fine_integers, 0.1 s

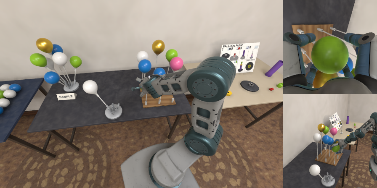R 548 -102 990, 68 -20 -71, 39 -71 58, 102, tips 0 -61 157, 62 0 157, 0 60 157, -60 0 157. Base. Camera 14 136 1564, 62 -23 -75, -34 -94 0
54837,-10153,98951,24070,8440,8540,10239,0,-6139,15699,6156,0,15738,0,5999,15745,-6018,0,15737,0,0,0

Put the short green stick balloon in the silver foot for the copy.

54805,-10192,99001,24062,8440,8565,8848,0,-5616,15699,5344,0,15688,0,5249,15695,-5267,0,15687,2,0,-2
